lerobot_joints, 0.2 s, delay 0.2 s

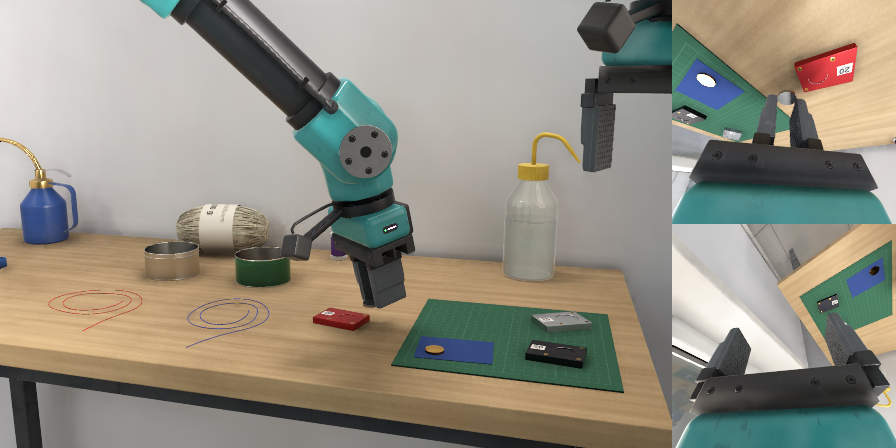R joints -6 38 82 -22 64 17, 698 -276 224, 0 0 -100, 0 100 0, 94. L joints -17 58 84 -33 34 21, 752 34 46, 22 -9 -97, 37 93 0, 19. Camera 134 -427 289, 74 64 -21, 65 -76 -1
{"right_j1.pos": -6.1, "right_j2.pos": 38.1, "right_j3.pos": 82.3, "right_j4.pos": -22.3, "right_j5.pos": 63.7, "right_j6.pos": 16.8, "right_grip.pos": 100, "left_j1.pos": -17.5, "left_j2.pos": 58.3, "left_j3.pos": 84.5, "left_j4.pos": -33.2, "left_j5.pos": 33.9, "left_j6.pos": 20.8, "left_grip.pos": 21}

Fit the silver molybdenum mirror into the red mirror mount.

{"right_j1.pos": -6.2, "right_j2.pos": 38.1, "right_j3.pos": 82.3, "right_j4.pos": -22.4, "right_j5.pos": 63.7, "right_j6.pos": 16.9, "right_grip.pos": 100, "left_j1.pos": -14.5, "left_j2.pos": 57.0, "left_j3.pos": 88.8, "left_j4.pos": -37.7, "left_j5.pos": 29.2, "left_j6.pos": 22.6, "left_grip.pos": 18}
